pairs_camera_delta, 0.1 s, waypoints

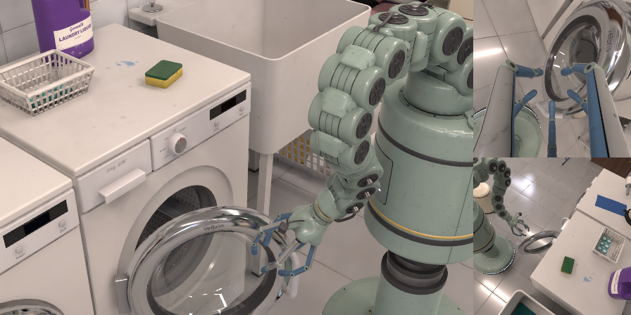R 80 239 1502, -52 58 63, 35 -52 78, 69, tips 0 -40 191, 38 -12 192, 24 33 192, -24 33 192, -39 -13 191. Camera 1618, 1 -83 -56

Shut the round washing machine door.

position x=+0 y=+9 z=+6 grip=-1 thumb thumb_x=+0 thumb_y=+0 thumb_z=+0 index index_x=+0 index_y=+0 index_z=+0 middle middle_x=+0 middle_y=+0 middle_z=+0 ring ring_x=+0 ring_y=+0 ring_z=+0 little little_x=+0 little_y=+1 little_z=+0
